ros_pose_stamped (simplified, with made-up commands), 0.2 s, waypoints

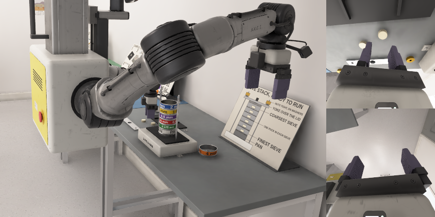R 386 -470 483, 0 0 -100, 0 -100 0, 94. L 570 583 58, -1 0 -100, -26 -97 1, 42. Base. Camera -289 -1220 721, 44 85 -30, 89 -44 5
right_pose: {position: {x: 0.3859, y: -0.4701, z: 0.4830}, orientation: {x: 1.000, y: 0.000, z: 0.000, w: 0.000}}
right_gripper: {position: 0.0940}
left_pose: {position: {x: 0.5697, y: 0.5827, z: 0.0578}, orientation: {x: 0.992, y: -0.129, z: -0.002, w: 0.002}}
left_gripper: {position: 0.0418}
base: {forward: 0.0000, left: 0.0000, turn_left: 0.000}

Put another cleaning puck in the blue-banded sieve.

right_pose: {position: {x: 0.3859, y: -0.4702, z: 0.4831}, orientation: {x: 1.000, y: 0.000, z: 0.000, w: 0.000}}
left_pose: {position: {x: 0.5807, y: 0.5780, z: 0.0588}, orientation: {x: 0.998, y: -0.055, z: 0.002, w: 0.001}}
base: {forward: 0.0000, left: -0.0002, turn_left: 0.000}
